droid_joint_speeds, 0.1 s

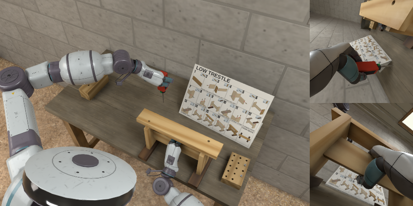R joints 56 34 -72 117 99 71 -83, 660 1 100, 98 5 -19, 19 0 98, 22, tips 22 30 149, 30 80 151, 7 65 151. L joints 131 60 -99 108 98 -34 -62, 803 186 281, 71 -3 -71, 4 100 0, 35, tips 21 -28 153, 27 -83 154, 5 -83 154. Torso joints 409. Base. Camera 7 -301 1222, 53 36 -77, 52 -85 -4

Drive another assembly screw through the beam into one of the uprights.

[-0.03, 0.00, -0.02, -0.05, -0.03, 0.01, 0.05, 0.94, 0.000, 0.000, 0.000, 0.000, 0.000, 0.000, 0.000, 0.000, 0.000, 0.00, -0.38, -0.08, 0.08, -0.78, 0.05, 1.00, 0.83, 0.000, 0.000, 0.000, 0.000, 0.000, 0.000, 0.000, 0.000, 0.000, 0.024, 0.000, 0.000, 0.00]
